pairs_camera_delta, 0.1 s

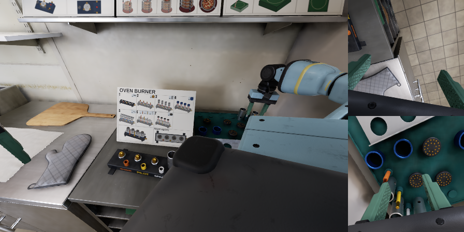R 423 -15 658, 0 81 58, -97 -15 20, 52. L -314 103 192, 0 81 59, -57 48 -66, 110. Base. Head -55 36. Camera 538, 0 -81 -59

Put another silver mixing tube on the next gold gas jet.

R: position x=+43 y=-3 z=+28 rotation rx=+0.2 ry=+0.2 rz=-0.4 | L: position x=+0 y=+0 z=+0 rotation rx=-0.1 ry=+0.0 rz=+0.0 | base forward=+0 left=+0 turn_left=+0.0 | head pan=+0.1 tilt=+0.0
